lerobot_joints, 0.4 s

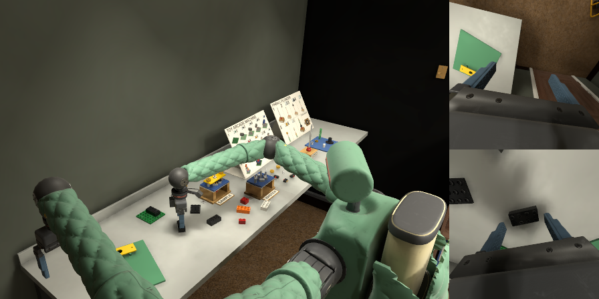R joints 96 18 -93 96 95 -87 26, 742 117 48, 0 0 -100, -79 61 0, 80. L joints 12 114 1 100 115 -98 10, 563 696 317, 0 0 -100, 0 100 0, 110. Torso joints 496. Base. Camera -234 1013 1009, 57 -70 -43, -77 -64 2
{"right_j1.pos": 96.0, "right_j2.pos": 17.5, "right_j3.pos": -93.5, "right_j4.pos": 95.8, "right_j5.pos": 95.1, "right_j6.pos": -87.2, "right_j7.pos": 25.8, "right_grip.pos": 72, "left_j1.pos": 11.7, "left_j2.pos": 113.5, "left_j3.pos": 0.8, "left_j4.pos": 99.9, "left_j5.pos": 115.0, "left_j6.pos": -98.1, "left_j7.pos": 9.5, "left_grip.pos": 100, "t1.pos": 495.7, "forward.pos": 0.0, "left.pos": 0.0, "turn_left.pos": 0.0}

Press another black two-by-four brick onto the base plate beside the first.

{"right_j1.pos": 94.4, "right_j2.pos": 17.5, "right_j3.pos": -94.2, "right_j4.pos": 96.0, "right_j5.pos": 93.5, "right_j6.pos": -86.1, "right_j7.pos": 25.9, "right_grip.pos": 72, "left_j1.pos": 11.8, "left_j2.pos": 113.5, "left_j3.pos": 0.8, "left_j4.pos": 99.9, "left_j5.pos": 115.0, "left_j6.pos": -98.1, "left_j7.pos": 9.5, "left_grip.pos": 100, "t1.pos": 495.8, "forward.pos": 0.0, "left.pos": 0.0, "turn_left.pos": 0.0}
